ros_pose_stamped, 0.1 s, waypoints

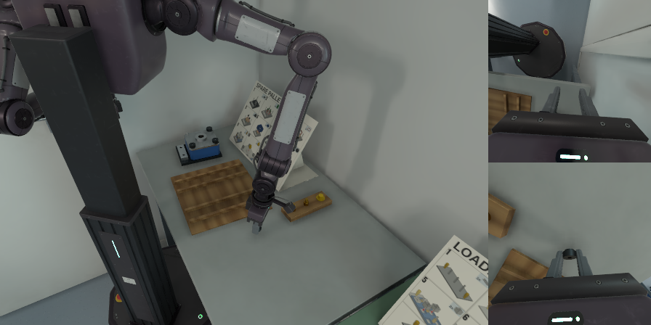R 10 -410 789, 2 11 -99, -99 15 0, 25. L 227 201 940, 0 0 -100, 70 71 0, 37. Base. Camera -671 -554 1590, 76 21 -61, 24 -97 -2
right_pose: {position: {x: 0.0098, y: -0.4101, z: 0.7886}, orientation: {x: -0.652, y: 0.756, z: 0.037, w: 0.044}}
right_gripper: {position: 0.0251}
left_pose: {position: {x: 0.2273, y: 0.2006, z: 0.9404}, orientation: {x: 0.379, y: 0.925, z: -0.001, w: 0.000}}
left_gripper: {position: 0.0367}
base: {forward: 0.0000, left: 0.0000, turn_left: 0.000}

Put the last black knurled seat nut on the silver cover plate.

right_pose: {position: {x: 0.0092, y: -0.4138, z: 0.7837}, orientation: {x: -0.633, y: 0.734, z: 0.157, w: 0.188}}
right_gripper: {position: 0.0000}
left_pose: {position: {x: 0.2278, y: 0.2011, z: 0.9402}, orientation: {x: 0.379, y: 0.925, z: -0.001, w: 0.000}}
base: {forward: -0.0002, left: 0.0002, turn_left: 0.001}
